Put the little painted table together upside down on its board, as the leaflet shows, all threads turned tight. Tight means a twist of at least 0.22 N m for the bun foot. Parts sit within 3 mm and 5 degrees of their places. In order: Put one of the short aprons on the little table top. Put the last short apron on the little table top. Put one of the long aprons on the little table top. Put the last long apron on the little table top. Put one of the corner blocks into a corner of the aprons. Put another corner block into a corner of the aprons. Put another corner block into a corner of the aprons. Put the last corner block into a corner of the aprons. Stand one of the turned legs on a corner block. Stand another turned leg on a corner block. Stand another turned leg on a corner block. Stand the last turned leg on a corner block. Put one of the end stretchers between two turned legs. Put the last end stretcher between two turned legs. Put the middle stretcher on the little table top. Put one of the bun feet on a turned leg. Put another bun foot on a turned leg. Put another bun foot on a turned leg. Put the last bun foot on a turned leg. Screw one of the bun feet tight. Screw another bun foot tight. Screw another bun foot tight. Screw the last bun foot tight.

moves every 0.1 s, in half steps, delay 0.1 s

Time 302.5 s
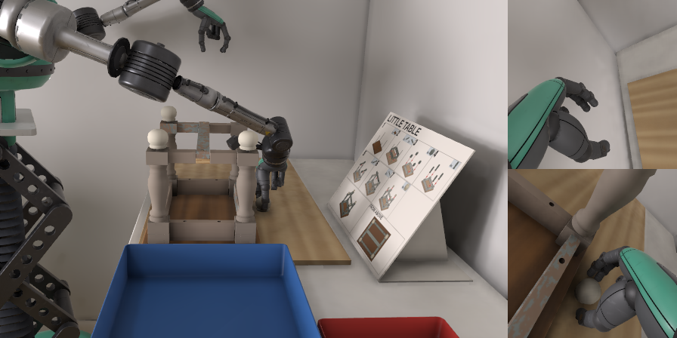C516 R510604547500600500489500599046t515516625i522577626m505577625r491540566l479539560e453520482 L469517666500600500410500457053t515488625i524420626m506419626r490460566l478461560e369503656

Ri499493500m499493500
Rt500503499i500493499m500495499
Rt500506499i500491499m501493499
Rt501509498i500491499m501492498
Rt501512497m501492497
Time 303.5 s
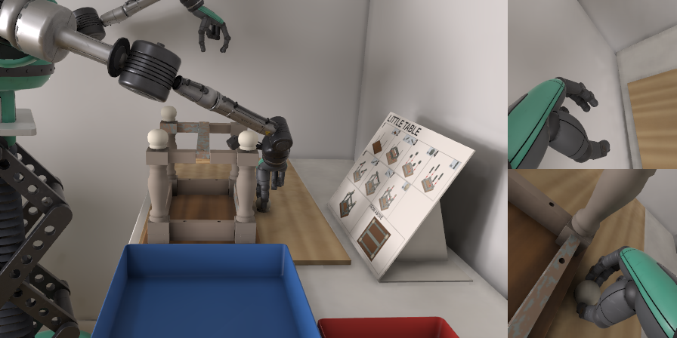C516 R510604547500600500489500599032t517522625i521570626m504569625r491540566l479539560e453520482 L469517666500600500410500457053t515488625i524420626m506419626r490460566l478461560e369503656

R500476500
R499452503e508466479
R501424502e508450470
R498406501e506446466
R498396501e502446466
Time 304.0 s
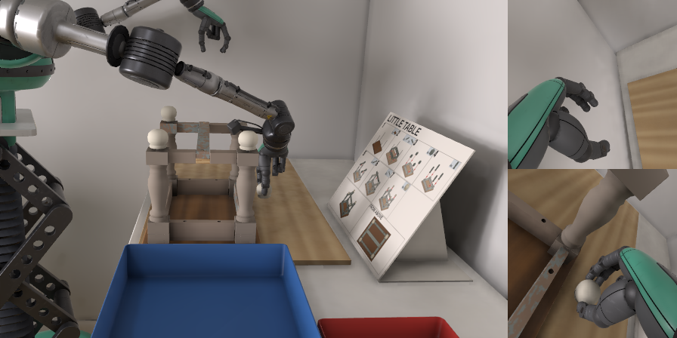C516 R510592547500600500489500599032t517523624i522571626m504569625r491540566l479539560e454514478 L469517666500600500410500457053t515488625i524420626m506419626r490460566l478461560e369503656

R498396501e504448474
R500398500
R498398501
R494396505
R485400511e496456486
